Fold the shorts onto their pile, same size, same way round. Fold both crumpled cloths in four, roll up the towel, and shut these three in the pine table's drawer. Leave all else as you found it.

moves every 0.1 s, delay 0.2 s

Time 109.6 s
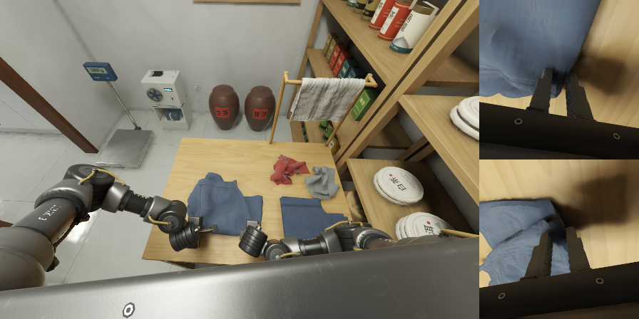C554 R508701297502594534494534406033e580637276 L453701300502594534494534406033e396603301 E494554

R502480501495491498500 L501480501497492497500
R502470503493487497500 L502470504495488496503e500491506
R503465505492484496500 L503465507495485496500
R504468507491484496500 L504467509495484497500
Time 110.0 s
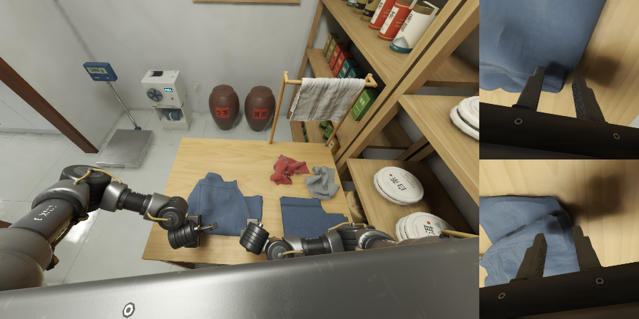C555 R508696297501595530502530405034e581637274 L453696300502595531501531405040e395603300 E494554

R504478509493484497500 L505478511495483496500
R503489510494483498500 L506488513497483496500
R503496511496482498500 L508496515498482496500
R504497513497482498500 L510497517499482496500
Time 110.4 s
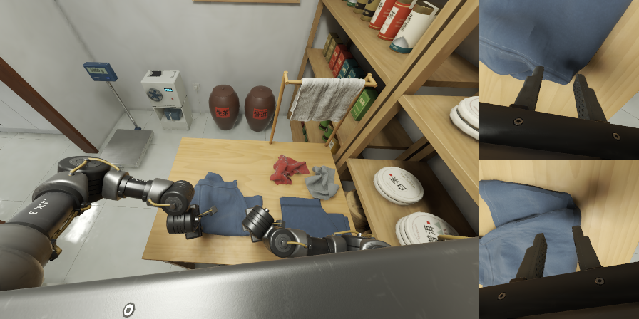C555 R509685300500598520523519405034e581639267 L454685304502597526523524406040e397598305 E494554

R505498515497482498500 L512497520499482496500
R505498516497482498500 L514498523499483496500
R505498517496482498500 L516498525499483496500
R505498518497481498500 L516498527499482496500
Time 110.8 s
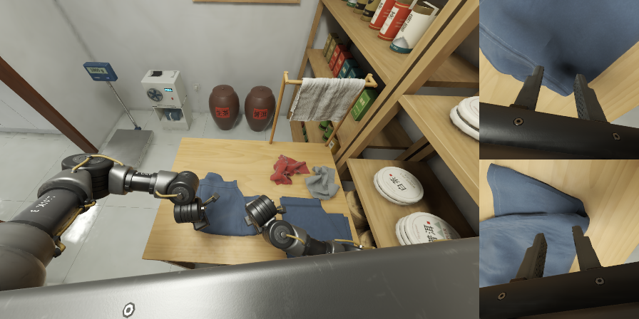C554 R511684305498599515545514412034e577642260 L458684311501597524546521414040e400597306 E494554

R505499518497482498500 L516498528499482496500
R505499518497482498500 L518499529499482496500e517496508
R505499519496482498500 L519499529499483496500
R505499520496481498500 L519499530499483496500
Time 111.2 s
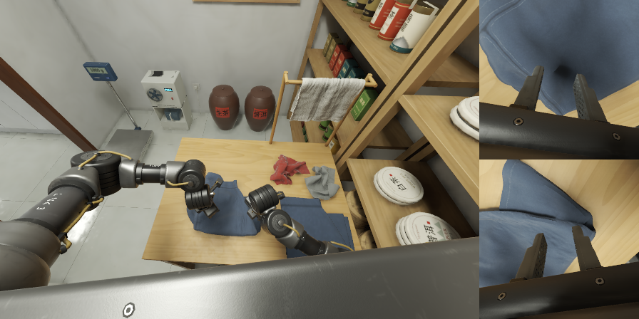C554 R513683312498600509567508427034e569644257 L465683322500597523568516428040e407597309 E494554

R504499520497482498500 L518499530499483496500
R504499520497482498500 L517499529499482495500
R504499518497482498500 L517499528499482495500
R504500518497482499500 L516500527499482496500
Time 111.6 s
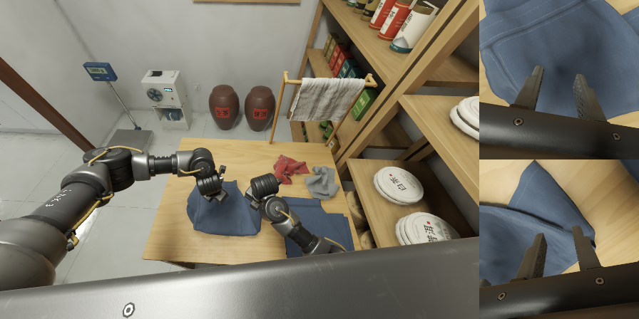C555 R515683320499600503583503445034e562644259 L472683334501598521583511445040e414596311 E494554

R504501518498482499500 L516502527499482496500
R503504518499482499500 L515504527500482496500
R503507518500481499500 L515507527500482496500
R502510518500482500500 L514510526500483496500
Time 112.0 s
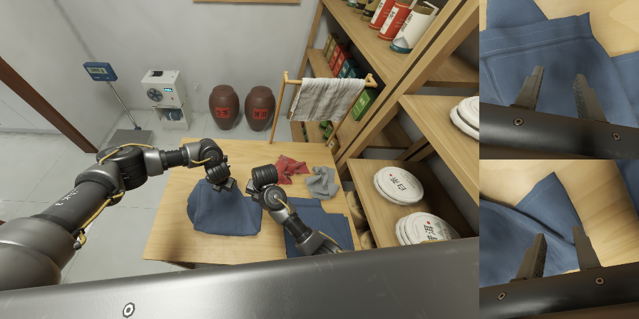C555 R516683326499600500593501463034e558643262 L477683343501598520593506464040e420596312 E494554

R501511517500484500500 L513511523501485497500
R501511514500486500500 L510511520501487497500
R501508510500490500500 L508508514501490498500
R501506506501493500500 L505505510500493499500
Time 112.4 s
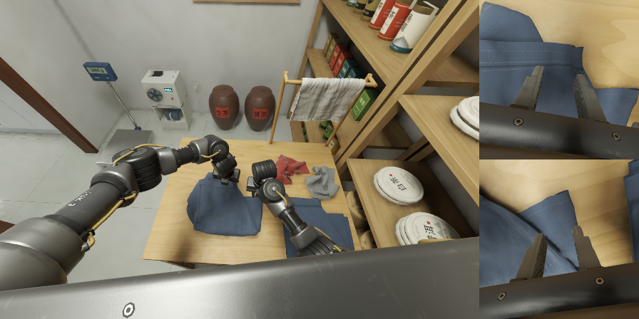C555 R517687332500600499599500485034e554642265 L482687352501598520599502485040e429598312 E494554

R500503503 L503502505500496499500
R500501501 L501501502
R500500500500500500500
hold
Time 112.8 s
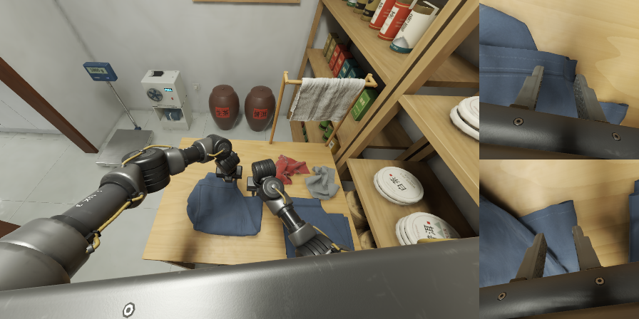C555 R517689335500600500600500494034e552642266 L484689356501598520600500494040e434598312 E494554

hold
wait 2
L500500501
hold
hold
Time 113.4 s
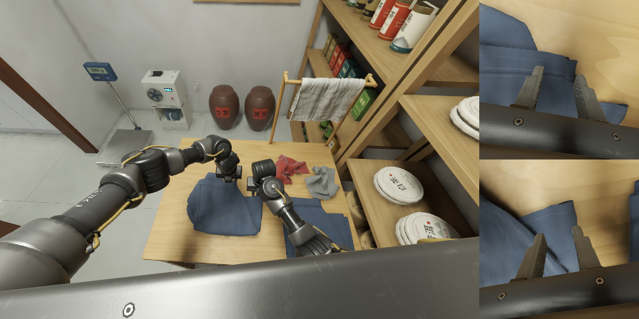C555 R517689335500600500600500494034e552642266 L484689356501598520600500493040e434598311 E494554

hold
R501503500 L501502500
R501506501 L502506500500500500497
R502512501 L503511499
R502515501 L503515500
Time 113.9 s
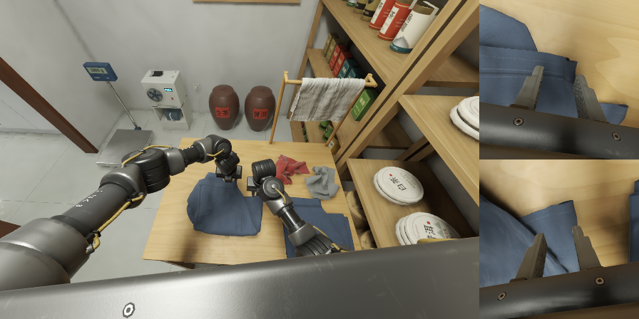C555 R517690335500600500600500494034e552642266 L485690356501598520600500493040e435599311 E494554

R503518500 L503517500
R503518500 L503517500500500500497
R504518500 L503517499
R503517500 L504516500
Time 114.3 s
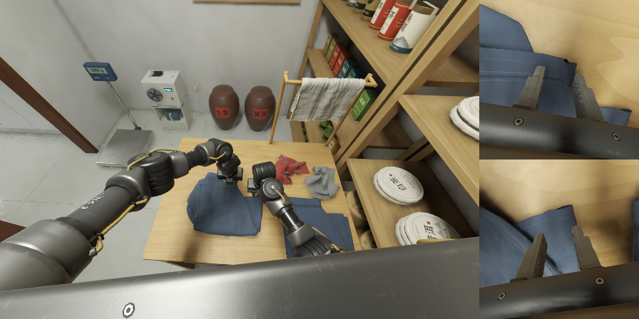C555 R518695335500600500600500494034e551642265 L485694356501598520600500494037e438600310 E494554

R503515500 L503513500
R502511501 L503509500
L501505500
R500502500
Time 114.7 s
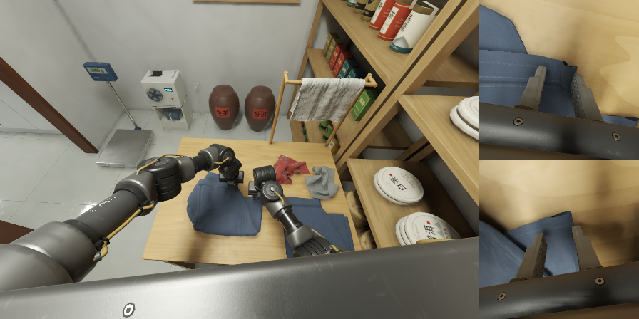C555 R519701335500600500600500494034e550642264 L487701356501598520600500493034e443603308 E494554

hold
hold
hold
hold
R500501500 L500501500
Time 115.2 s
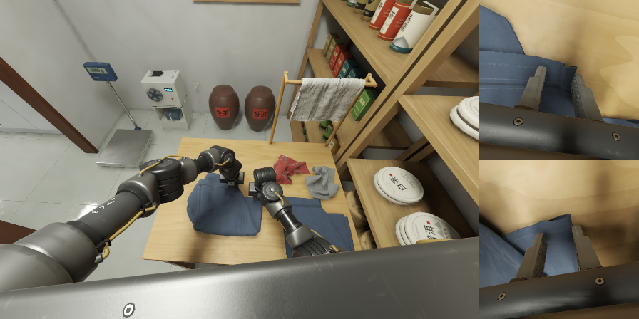C555 R519703335500600500600500494034e550642264 L487702356501598520600500493034e444603307 E494554

R500502500 L500502500
R500503500 L500502500
R500503500 L500502501
R499503500 L500503501
R499503500 L500503500
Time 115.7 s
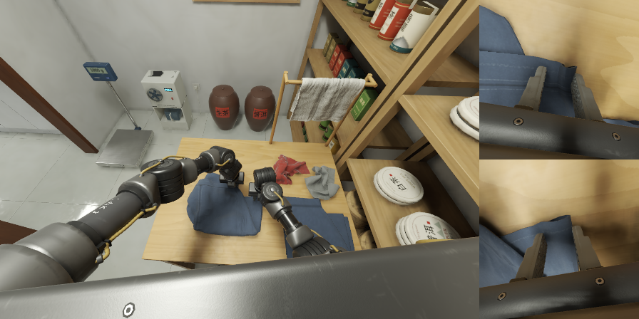C555 R519704335500600500600500494034e550642264 L487702356501598520600500493034e445604307 E494554

L500503500
R500503500 L500502500
R500503500 L500503500
R500503500 L500503500
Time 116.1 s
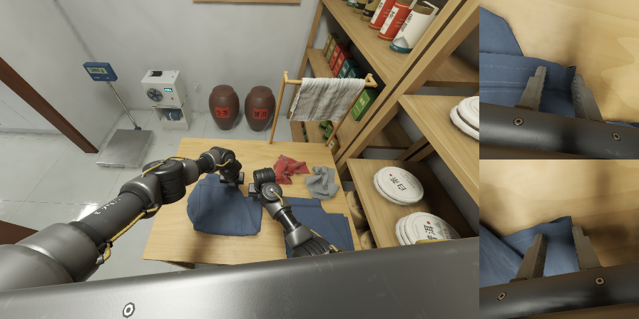C555 R519705335500600500600500494034e549642264 L487704356501598520600500493034e446604307 E494554

R500503500 L500503501
R500503500 L500502501500500500497
R500503500 L500502501500500500509
R500503500 L500503500
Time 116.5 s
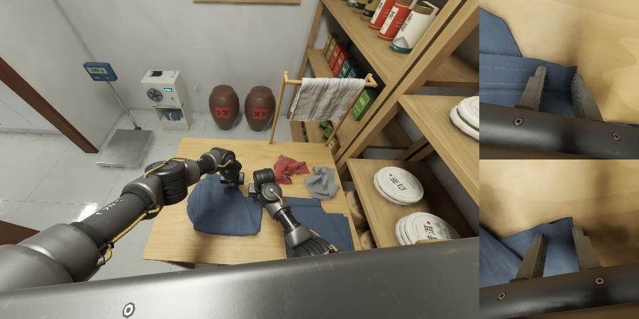C555 R519706335500600500600500494034e549642264 L487705357501598520600500494034e447604306 E494554

hold
hold
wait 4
L500502501
hold
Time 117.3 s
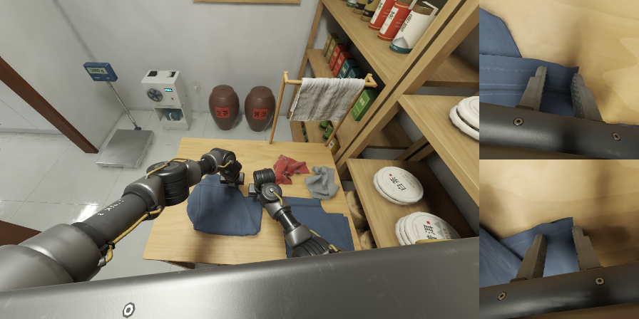C554 R519706336499600500600501494034e549642265 L487705357501598520600500493033e448604306 E494554

hold
hold
hold
L499503500
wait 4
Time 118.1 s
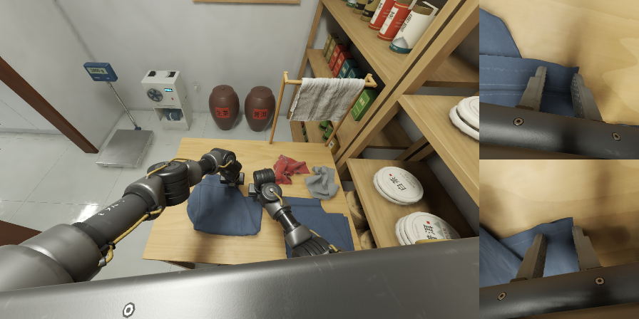C554 R519706336499600500600501494034e549642265 L487705357501598520600500493033e449604306 E494554

R500503500499500500495 L499503501500500500495
hold
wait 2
L500502500
hold
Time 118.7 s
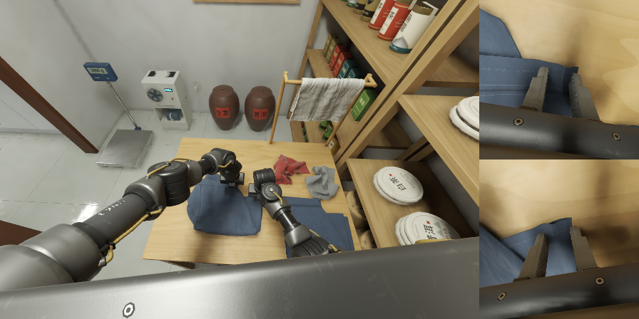C554 R519706336499600500600501494029e548642265 L487705357501598520600500493029e449604306 E494554

R501503500500500499495 L500503500500500500495
hold
L499503500
hold
hold
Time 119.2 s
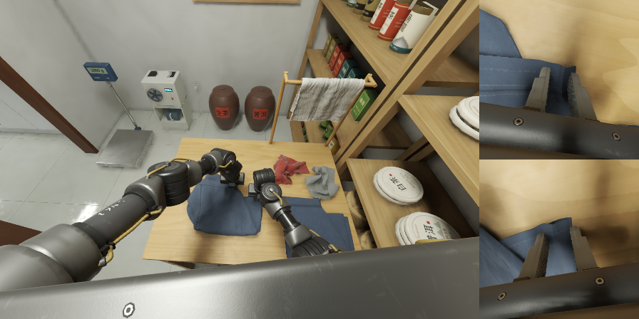C554 R519706336500600500600501494025e549642265 L487705357501598521600500493024e449604306 E494554

hold
R501504499500501500495 L499503500500500500494
hold
R502503499
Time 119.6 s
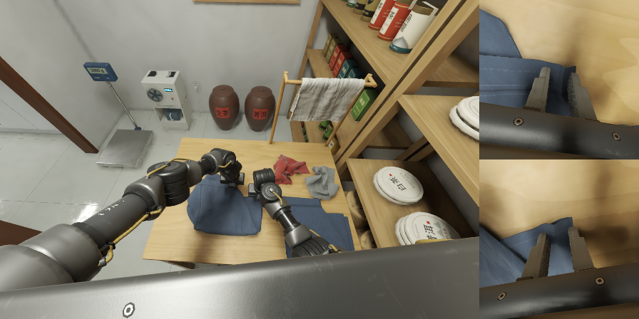C554 R519706336499600500600501494020e549642265 L487705357501598521600500493024e449604306 E494554

hold
R502503500499500499494 L500503500500500500495
R501504500
hold
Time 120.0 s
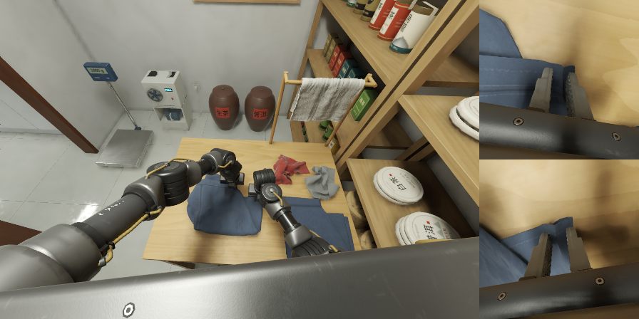C554 R519706336499600500600501494015e549642265 L487705357501598521600500493015e448605306 E494554

R501503500
R502503500500500500495 L500502500499500500495
L499503500
L499503500
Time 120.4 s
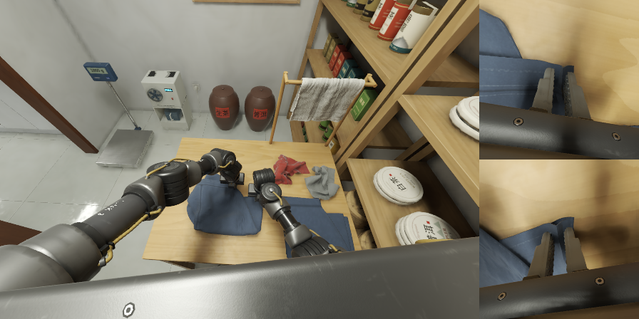C554 R519706336500600500600500494010e549642265 L487705357501598521600500493010e448605306 E494554

hold
R501504500499500499497 L499503500500499500497
L499503500500499500505
R501503500
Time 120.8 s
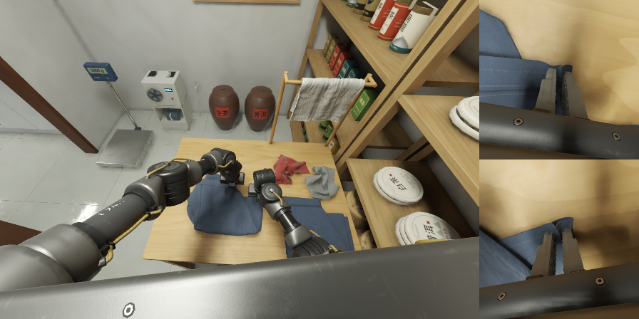C554 R519706336499600500600501494006e549642265 L487705357501598520600500493006e449604306 E494554

R501503500500500500500
R501503500500500500495 L499503500500500500490
hold
hold
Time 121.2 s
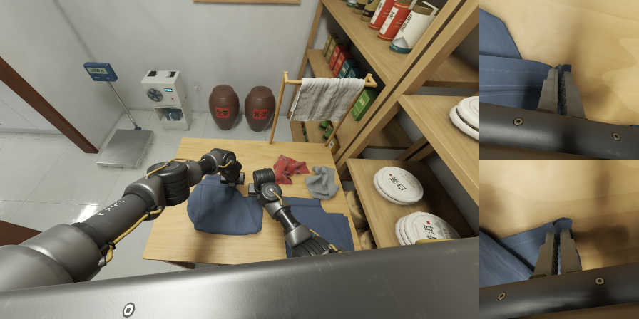C554 R519706336500600500600500494002e549642265 L487705357501598521600500494006e449605306 E494554

hold
L498502500
R501504500
L499503500
hold
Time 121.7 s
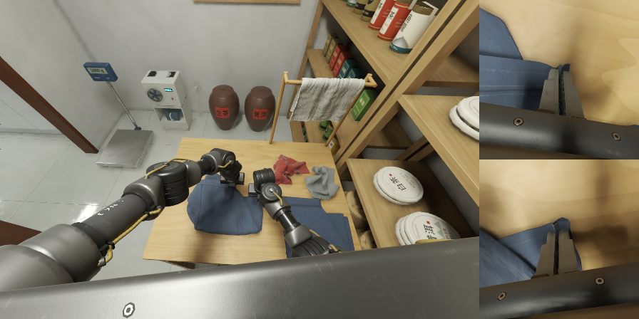C554 R519706336499600500600501494002e549642265 L487705357502598521600500494004e448605306 E494554

hold
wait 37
R501500500500502500500 L498499500
R501495500501503500500 L497494500500499500500
R500488500503505500500 L494486500501497500500
